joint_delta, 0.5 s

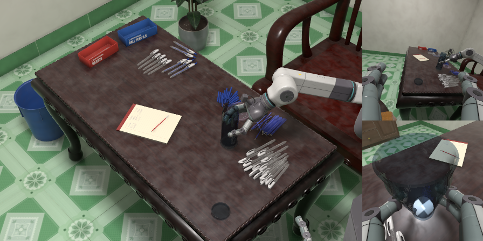R joints -6 43 37 123 -117 54 -100, 599 -435 97, 78 12 -62, 15 -99 0, 50, tips 0 -36 145, 12 30 147, -12 32 146. L joints 4 41 7 144 -90 38 -125, 495 97 256, 54 -83 -10, -82 -55 13, 126, tips 0 75 145, 12 -74 147, -12 -74 147. Torso joints 37. Camera 651 763 1412, 7 -68 -73, -100 -4 -6

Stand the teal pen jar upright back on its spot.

R494493491496495487493485t500517496i500488497m500486497
